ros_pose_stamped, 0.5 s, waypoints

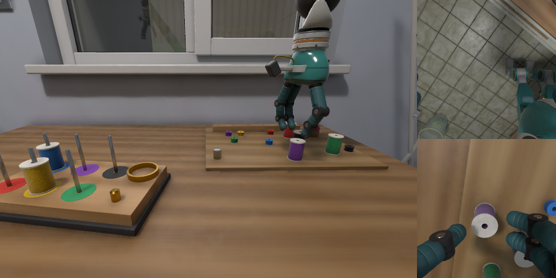R 385 -423 86, 0 -1 -100, 95 -32 1, 39, tips 0 -29 145, 12 28 146, -12 27 147. L 369 379 480, 0 0 -100, 0 -100 0, 126, tips 0 75 145, 12 -74 147, -12 -74 147. Base. Head -34 20. Camera 174 -52 196, 78 -53 -34, -56 -83 0
right_pose: {position: {x: 0.3852, y: -0.4229, z: 0.0863}, orientation: {x: 0.814, y: 0.581, z: -0.001, w: 0.005}}
right_gripper: {position: 0.0389}
right_thumb: {thumb_x: 0.0000, thumb_y: -0.0287, thumb_z: 0.1451}
right_index: {index_x: 0.0115, index_y: 0.0276, index_z: 0.1464}
right_middle: {middle_x: -0.0115, middle_y: 0.0271, middle_z: 0.1466}
left_pose: {position: {x: 0.3693, y: 0.3794, z: 0.4801}, orientation: {x: 1.000, y: 0.000, z: 0.000, w: 0.000}}
left_gripper: {position: 0.1261}
left_thumb: {thumb_x: 0.0000, thumb_y: 0.0751, thumb_z: 0.1454}
left_index: {index_x: 0.0115, index_y: -0.0741, index_z: 0.1465}
left_middle: {middle_x: -0.0115, middle_y: -0.0741, middle_z: 0.1465}
base: {forward: 0.0000, left: 0.0000, turn_left: 0.000}
head: {pan: -0.593, tilt: 0.347}

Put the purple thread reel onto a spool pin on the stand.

right_pose: {position: {x: 0.3809, y: -0.4361, z: 0.0819}, orientation: {x: 0.829, y: 0.559, z: -0.003, w: 0.005}}
right_gripper: {position: 0.0387}
right_thumb: {thumb_x: 0.0000, thumb_y: -0.0279, thumb_z: 0.1451}
right_index: {index_x: 0.0115, index_y: 0.0269, index_z: 0.1463}
right_middle: {middle_x: -0.0115, middle_y: 0.0272, middle_z: 0.1465}
base: {forward: 0.0000, left: -0.0001, turn_left: 0.000}
head: {pan: -0.591, tilt: 0.347}
